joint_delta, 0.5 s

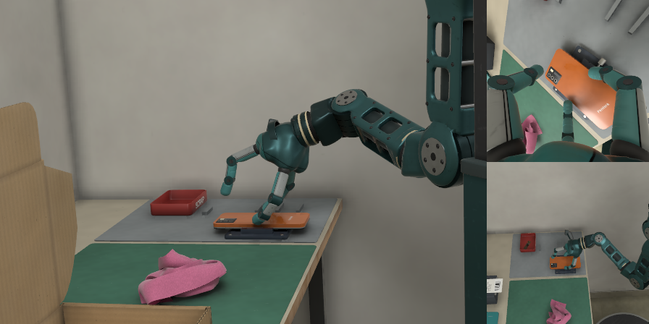R joints -3 -5 109 59 -59 120, 459 159 48, 33 43 -84, -51 -67 -54, 79, tips 0 -52 152, 40 23 152, -40 23 152. Torso joints 734. Base. Camera -823 703 395, 91 -38 -19, -39 -92 -6

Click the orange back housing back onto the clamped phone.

R500501504495496504506t500500500i505503501m495502501 B500500500
